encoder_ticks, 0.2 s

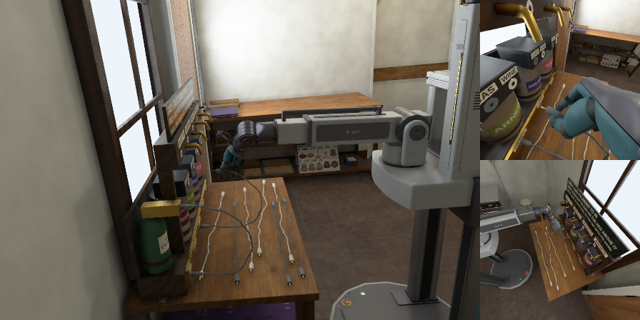R joints -1 93 85 -38 -71 112, 724 -91 279, 51 4 -86, -5 -100 -7, 0, tips 19 37 122, 16 62 122, 7 32 70, -8 29 64, -17 31 56. Torso joints 686. Base. Camera 620 1231 798, 2 -94 -34, -100 1 -8
2033,3101,85,1617,1245,3317,0,19,37,122,16,62,122,7,32,70,-8,29,64,-17,31,56,686,0,0,2048

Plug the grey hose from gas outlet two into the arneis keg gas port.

2021,3118,100,1646,1262,3265,0,20,54,115,19,45,117,7,32,70,-8,29,63,-17,31,57,686,0,0,2048
